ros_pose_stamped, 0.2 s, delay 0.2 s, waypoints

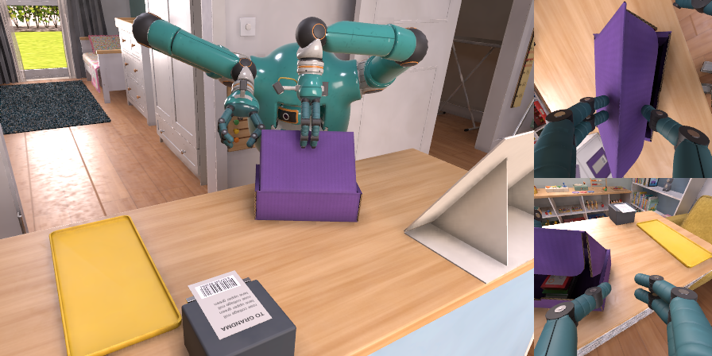R 560 -164 933, 82 5 -56, 12 -99 10, 31, tips 0 -25 145, 12 24 147, -12 23 146. L 606 -3 959, 28 1 -96, -96 -5 -28, 43, tips 0 34 145, 12 -27 146, -12 -27 146. Base. Camera 1484 -65 1269, -91 -3 -42, -5 100 3
right_pose: {position: {x: 0.5596, y: -0.1635, z: 0.9331}, orientation: {x: 0.881, y: 0.077, z: 0.467, w: 0.014}}
right_gripper: {position: 0.0312}
right_thumb: {thumb_x: 0.0000, thumb_y: -0.0248, thumb_z: 0.1453}
right_index: {index_x: 0.0115, index_y: 0.0237, index_z: 0.1465}
right_middle: {middle_x: -0.0115, middle_y: 0.0233, middle_z: 0.1465}
left_pose: {position: {x: 0.6065, y: -0.0034, z: 0.9589}, orientation: {x: -0.720, y: 0.680, z: -0.098, w: 0.102}}
left_gripper: {position: 0.0435}
left_thumb: {thumb_x: 0.0000, thumb_y: 0.0338, thumb_z: 0.1449}
left_index: {index_x: 0.0115, index_y: -0.0265, index_z: 0.1464}
left_middle: {middle_x: -0.0115, middle_y: -0.0270, middle_z: 0.1461}
base: {forward: 0.0000, left: 0.0000, turn_left: 0.000}

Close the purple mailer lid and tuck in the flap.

right_pose: {position: {x: 0.5825, y: -0.2038, z: 0.9529}, orientation: {x: 0.841, y: 0.307, z: 0.432, w: 0.109}}
right_gripper: {position: 0.0308}
right_thumb: {thumb_x: 0.0000, thumb_y: -0.0244, thumb_z: 0.1452}
right_index: {index_x: 0.0115, index_y: 0.0241, index_z: 0.1459}
right_middle: {middle_x: -0.0115, middle_y: 0.0233, middle_z: 0.1463}
left_pose: {position: {x: 0.5967, y: -0.0037, z: 0.9439}, orientation: {x: -0.710, y: 0.672, z: -0.141, w: 0.155}}
left_gripper: {position: 0.0288}
left_thumb: {thumb_x: 0.0000, thumb_y: 0.0291, thumb_z: 0.1445}
left_index: {index_x: 0.0115, index_y: -0.0236, index_z: 0.1459}
left_middle: {middle_x: -0.0115, middle_y: -0.0254, middle_z: 0.1457}
base: {forward: 0.0001, left: 0.0002, turn_left: 0.000}
